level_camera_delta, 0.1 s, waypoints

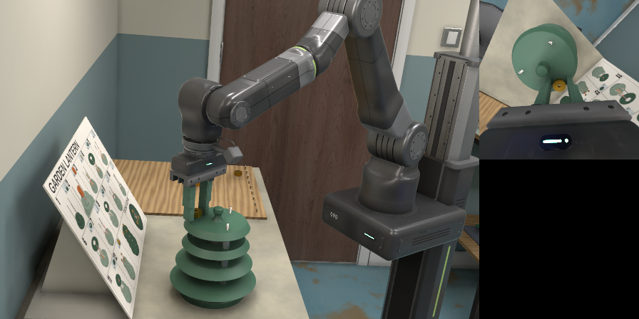R -43 484 1034, 0 100 0, -63 0 -78, 31. Base. Camera 1478, 3 34 94, 100 -9 0

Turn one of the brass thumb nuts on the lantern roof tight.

R500500500500397500501 B500500500
